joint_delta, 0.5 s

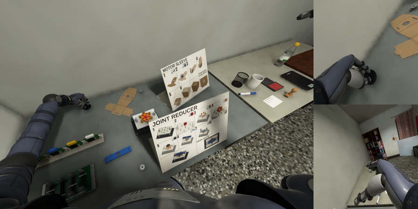R joints 47 86 -6 131 35 -93 119, 470 -467 585, 91 -5 -40, 8 -95 31, 96, tips 15 -12 123, 21 106 124, 4 106 125, -13 107 122, -28 104 102. L joints 31 41 -16 61 58 -48 -21, 638 461 36, 9 -1 -100, -99 14 -9, 10, tips 15 -33 125, 24 -57 126, 7 -59 125, -10 -40 63, -21 -40 57. Torso joints 671. Base. Camera 125 -5 654, 62 -4 -79, -6 -100 0

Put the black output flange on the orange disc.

R500499500500500500500500 L428540537656539500513490t501489496i499507497m499506497r500499494l500499496 B500500500
